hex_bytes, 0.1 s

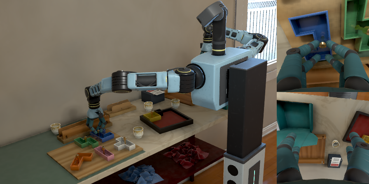R 388 572 2001, 0 100 0, -72 0 -69, 112, tips 19 -66 131, 19 66 131, -19 66 131, -19 -66 131. L -274 817 1677, 0 100 0, -87 0 -50, 12, tips 19 14 131, 19 -15 131, -19 -13 131, -19 13 131. Base. Camera 872, -2 34 94, 100 6 0

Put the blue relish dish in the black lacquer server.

800800800800800800000800800800800800800800800800800800800800800800800800800DD180080080080080080080080E8008007EB800800800800
